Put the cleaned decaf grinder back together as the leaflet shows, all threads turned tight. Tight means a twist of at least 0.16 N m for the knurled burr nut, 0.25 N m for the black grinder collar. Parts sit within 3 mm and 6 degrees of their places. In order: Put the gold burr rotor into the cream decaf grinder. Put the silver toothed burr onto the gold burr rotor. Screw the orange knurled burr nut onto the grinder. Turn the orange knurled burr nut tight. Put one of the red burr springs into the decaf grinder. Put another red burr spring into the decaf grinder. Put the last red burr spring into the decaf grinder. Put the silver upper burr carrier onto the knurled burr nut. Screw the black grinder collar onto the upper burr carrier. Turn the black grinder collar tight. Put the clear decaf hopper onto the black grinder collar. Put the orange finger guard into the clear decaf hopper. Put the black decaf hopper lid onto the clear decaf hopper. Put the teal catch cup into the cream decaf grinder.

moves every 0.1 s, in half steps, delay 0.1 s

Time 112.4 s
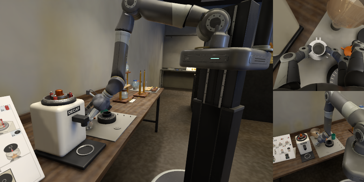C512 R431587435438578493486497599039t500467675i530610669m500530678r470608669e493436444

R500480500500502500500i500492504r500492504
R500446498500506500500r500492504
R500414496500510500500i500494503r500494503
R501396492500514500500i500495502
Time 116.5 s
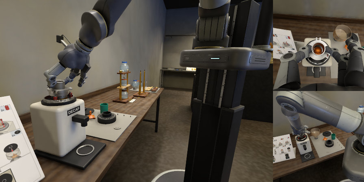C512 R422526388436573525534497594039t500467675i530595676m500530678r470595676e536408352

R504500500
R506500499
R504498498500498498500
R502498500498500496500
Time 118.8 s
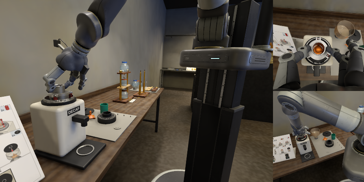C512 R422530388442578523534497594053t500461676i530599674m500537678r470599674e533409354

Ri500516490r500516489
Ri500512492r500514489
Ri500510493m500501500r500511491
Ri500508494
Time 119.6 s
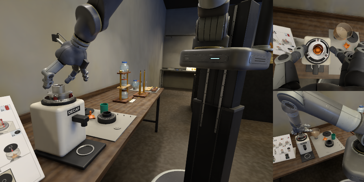C512 R422523388443579523529493596075t500450676i530623658m500548678r470625657e535407354

R525438566525452470500
R533474587525446468500
R536506593525444470500
R535522587520446472500i500502498
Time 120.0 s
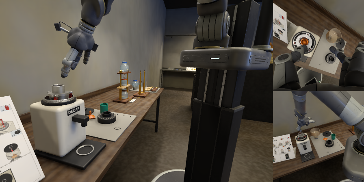C512 R429514403453586518488473596075t500450676i530623658m500548678r470625657e535391371

R535532581518448473500
R533540579516448473500e463492581
R531546579514446473500e462504573
R530552575512446475500e460510571
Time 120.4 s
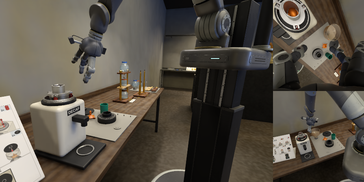C512 R436522421465592514446467577075t500450676i530623659m500548678r470625657e528386391

R530554573510444477500e460514575
R528556573510444477500e459518581
R528560571508444479500e459526585
R528566569506442478500e459532587
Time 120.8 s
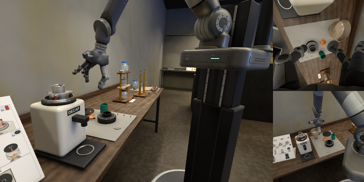C512 R443534437477597510414475544075t500450676i530623659m500548678r470625657e519389408

R528572569504438478500e458542591
R527576566502436478500
R525580564500436480500
R523586558498438482500
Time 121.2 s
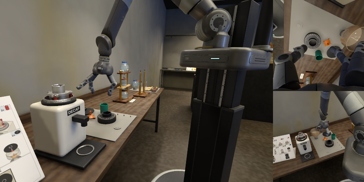C512 R449550452490599504400490497075t500450676i530623659m500548678r470625657e510398427

R522590550497442484500
R515586537497460490500
R508576521498484496500
R505550510
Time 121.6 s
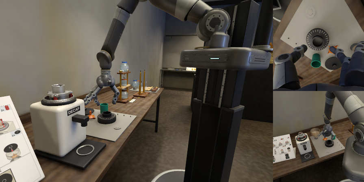C512 R454570462500600500407500462075t500450676i530623659m500548678r470625657e502414443

hold
hold
hold
hold
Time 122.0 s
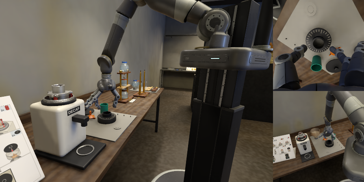C512 R454574463500600500407500462075t500450676i530623659m500548678r470625657e500419445

hold
R500500500
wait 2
R500518500
R500536500
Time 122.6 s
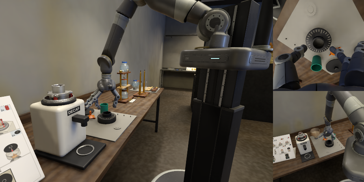C512 R454574463500600500407500462075t500450676i530623659m500548678r470625657e500419445

R500542500
R498536502
R500530500
R500522500
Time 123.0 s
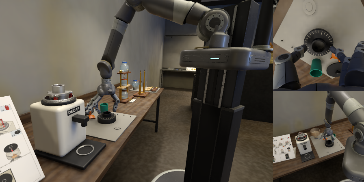C512 R454582463500600500407500462075t500450676i530623659m500548678r470625657e497426446

R500512500
hold
hold
hold
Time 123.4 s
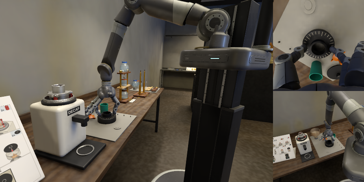C512 R454586463500600500407500462075t500450676i530623659m500548678r470625657e496428447

Rt500504500i500502498m500496500
Rt500512500m500488500
Rt500512500m500488500
Rt500507500m500493500
Rt500506499i500501499m500490498r500498502
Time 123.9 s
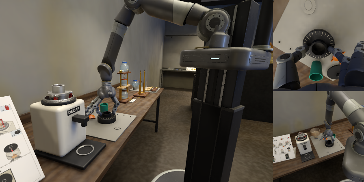C512 R454585463500600500407500462059t500458676i530622659m500540678r470625657e496428447

Rt500515496i500498501m500475493r500493506
Rt500525493i500495504m500462486r500493506
Rt500526492i500493506m500461485r500492506
Rt500528492i500494504m500460485r500492506
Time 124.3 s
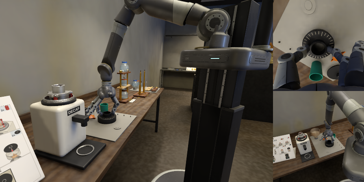C512 R454586463500600500407500462053t500460675i530617664m500536678r470620661e496428447

Rt500528492i500495503r500492506
Ri500496503r500492505
Ri500493505r500492505
Rr500492505
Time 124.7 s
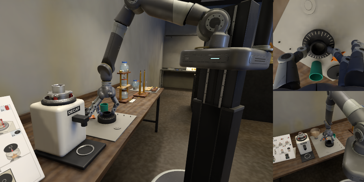C512 R454586463500600500407500462052t500461675i530610669m500536677r470610668e496428447

R498494500500496500500i500499500r500492505
R497468494500486500500r500492504
R493440485500472500500
R486420471500454500500
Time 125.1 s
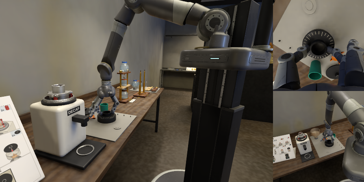C512 R454583462500600500409500458052t500461675i530603673m500536677r470601674e497426447

R483410458500440500500r500496501
R478408450500434500500
R476412448500434500500
R474414446500434498500
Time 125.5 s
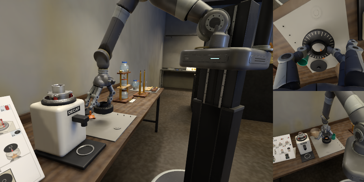C512 R450564454499600500434500424052t500461675i530602674m500536677r470595676e503412444

R475414444500434498500
R473414442500434500500
R473416442500434500500
R473416440500436498500
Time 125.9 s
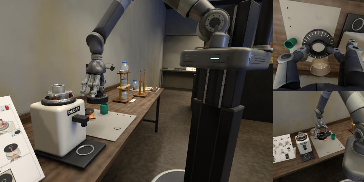C512 R444545442500600500480500402052t500461675i530602674m500536677r470594676e510401440

R473418438500436498500
R471420437498436500500
R471422435498434500500
R471422435500434500500
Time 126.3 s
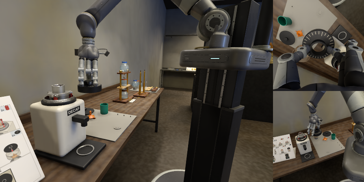C512 R438527428500600500530500405052t500461675i530602674m500536677r470594676e515395438

R470426433500434500500
R468430429500436500500
R468432427500436500500
R466438423500434500500
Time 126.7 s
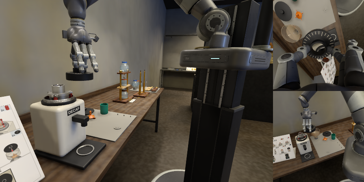C512 R432510413500600500573500431052t500461675i530602674m500536677r470594676e516393434

R463452419500434500500
R463486417500438500500
R466522423500446500500
R478554450500470500500
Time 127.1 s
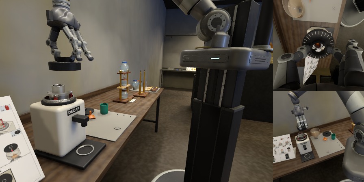C512 R424501396500600500597500475052t500461675i530602674m500536677r470594676e511397428

R490564479
R496542496500500502500
R500514500
R502500500
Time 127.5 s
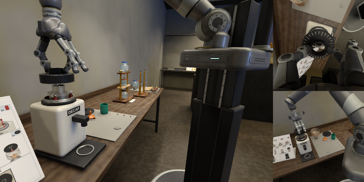C512 R420512389500600500599500488052t500461675i530602674m500536677r470594676e504405425

hold
hold
hold
hold
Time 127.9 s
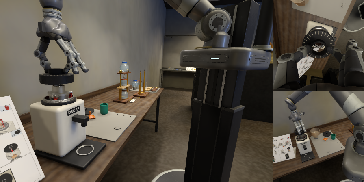C512 R421512389500600500599500488052t500461675i530602674m500536677r470594676e504405425

hold
hold
R500510500
R500522500
R500530500
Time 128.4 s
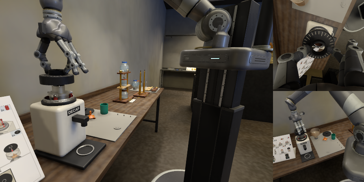C512 R421514389500600500599500488052t500461675i530602674m500536677r470594676e504405425

R500532500
R502532500
R500532500
R500532500
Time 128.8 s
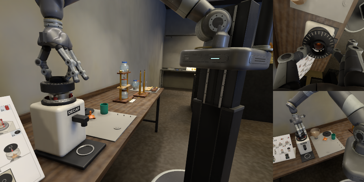C512 R421521389500600500599500488052t500461675i530602674m500536677r470594676e502408425

R500530500
R500526500
R500520500
R500510500
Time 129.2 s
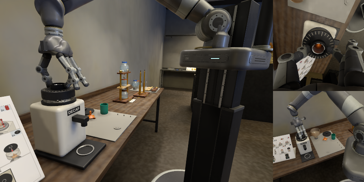C512 R421527388500600500599500488052t500461675i530602674m500536677r470594676e500411425

hold
hold
R500500500500526500500
R500500500500556500500
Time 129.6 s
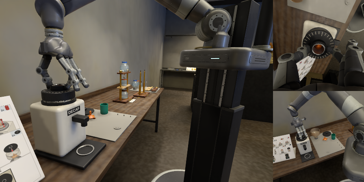C512 R421528389500600500599500485052t500461675i530602674m500536677r470594676e500412425

R500500500500580500500
R500500500500594500500
R500500500500602500500
R500500500500606500500
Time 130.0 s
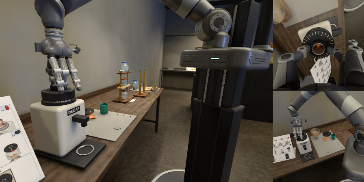C512 R421528389500600500571500429052t500461675i530602674m500536677r470594676e500410421

R500500500500606500500
R498500500500606500500
R498500500500606500500
R500500500500606500500
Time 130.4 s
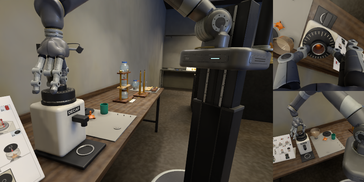C512 R421528388500600500497500400052t500461675i530602674m500536677r470594676e502409415

R500500500500606500500
R498500502500606500500
R498500502500606500500
R500500502500606500500
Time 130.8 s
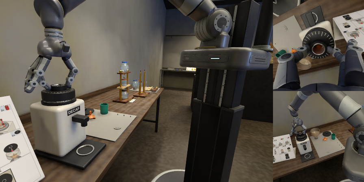C512 R421528388500600500425500434052t500461675i530602674m500536677r470594676e503408408

R500500502500606500500e504498474
R500500502500608500500
R500500502500606500500
R500500502500606500500
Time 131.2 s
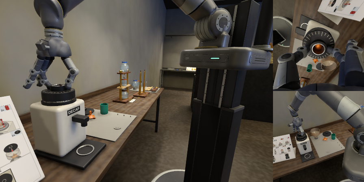C512 R421528388500600499401500510052t500461675i530602674m500536677r470594676e504407402

R500500502500606500500
R500500502500606500500
R500500502500606500500
R502500502500606500500
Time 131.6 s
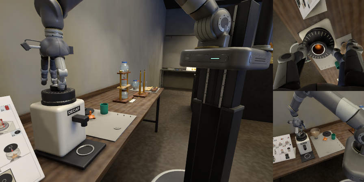C512 R420528388500600499439500580052t500461675i530602674m500536677r470594676e505408394

R502500502500606498500
R502500500500606498500
R502500500500606500500
R502500500500606500500
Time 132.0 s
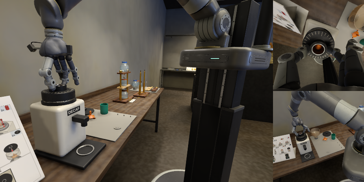C512 R420528389500600500517500599052t500461675i530602674m500536677r470594676e507411386

R502500500500606500500
R502500500500606500500
R502500500500606500500
R500500500500606498500
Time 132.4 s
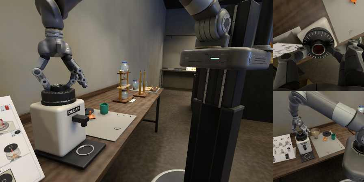C512 R421528389500600500584501555052t500461675i530602674m500536677r470594676e508414377

R500500500500606500500e505524470
R500500500500604500500
R500500500500590500500
R500500500500568500500
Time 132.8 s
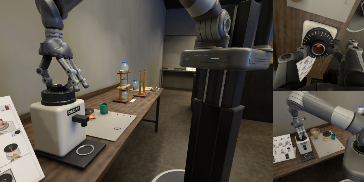C512 R421528389500600500598500478052t500461675i530602674m500536677r470594676e509420370

R500500500500538500500e504518480
R500500500500514500500
hold
hold
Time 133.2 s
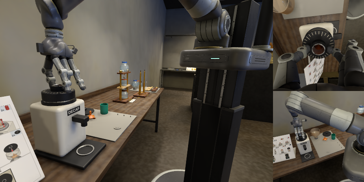C512 R421528389500600500589500455052t500461675i530602674m500536677r470594676e510423366

Rt500516496i500503498m500477494
Rt500501500i500501500m500498500
Rt500499500m500501500
Rt500497500i500501499m500502500
Rt500497500m500502500
Rt500495500i500505497m500504500r500507497
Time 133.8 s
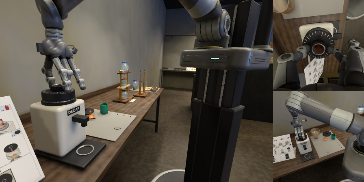C512 R421528389500600500589500455057t500459675i530602674m500539678r470594676e510423366

Ri500514491m500504500r500515492
Ri500514491r500521488
Rr500519488
Ri500506495r500515489
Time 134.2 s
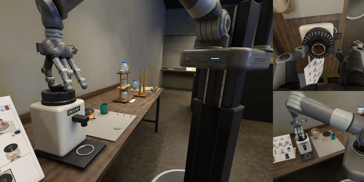C512 R421528389500600500589500455065t500455675i530613667m500543678r470608669e510423366

R500500500500488500500r500510493
R500500500500462500500i500505496r500506495
R500500500500436500500i500505496
R500500502500412500500i500505496r500501499
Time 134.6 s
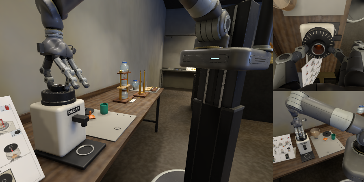C512 R421529388500600500594500467066t500455675i530615665m500543678r470623658e510422367

R500498500500400500500i500505496
R500498500500396500500i500505496
R500498500500396500500i500505495
R500500500500396500500
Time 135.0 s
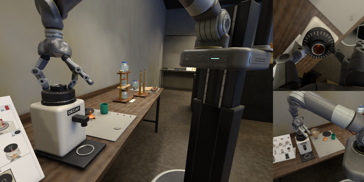C512 R421529389500600500592500539066t500455675i530621660m500543678r470624657e509417374

R500498500500396500500
R500498502500394500500
R500498500500396500500
R500500500500396500500
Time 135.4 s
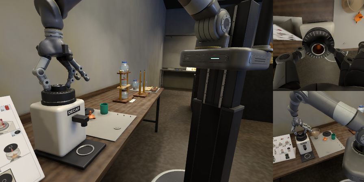C512 R421528389500600500535500594066t500455675i530624657m500543678r470624657e507412382

R500500500498396500500
R500500500498396500500
R500498500500396500500
R500498500500396500500
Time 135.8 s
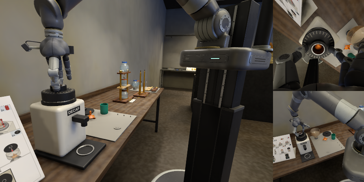C512 R421528389500600500457500590066t500455675i530624657m500543678r470624657e506410390

R500500500500396500500
R500500500500396500500
R500498500500396500500
R500498500500396500500
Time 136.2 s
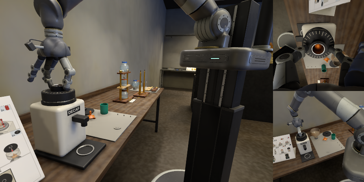C512 R420528389500600500405500531066t500455675i530624657m500543678r470624657e505408397

R500500500500396500500
R500500500500396500500
R500500500500396500500
R500498498500396500500
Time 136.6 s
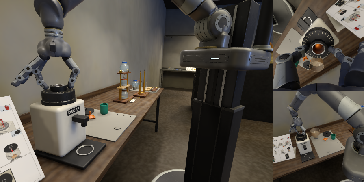C512 R420528388500600500412500453066t500455675i530624657m500543678r470624657e504407404

R502500498500396500500
R502500500500396500500
R500500500500396500500
R500500500500396500500
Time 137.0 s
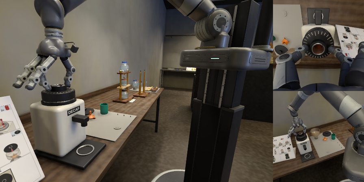C512 R421528388500600500473500404066t500454675i530624657m500543678r470624657e502408411

R502500500500394500500
R502500500500396500500
R502500502502396500500
R502502502502396500500
